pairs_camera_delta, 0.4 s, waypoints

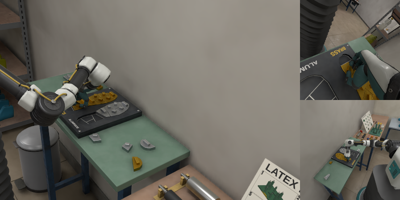R -328 28 1498, -10 85 51, -87 -32 36, 10, tips 17 29 107, 19 62 109, 7 45 63, -10 42 56, -22 42 51. Base. Camera 829, 7 -86 -50

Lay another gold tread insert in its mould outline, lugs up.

position x=+5 y=-19 z=+1 rotation rx=+1.2 ry=+1.7 rz=+0.2 grip=+5 thumb thumb_x=+0 thumb_y=-3 thumb_z=-1 index index_x=-1 index_y=+6 index_z=-2 middle middle_x=+0 middle_y=-2 middle_z=+9 ring ring_x=+0 ring_y=-1 ring_z=+6 little little_x=+0 little_y=-2 little_z=+4 | base forward=+0 left=+0 turn_left=+0.0
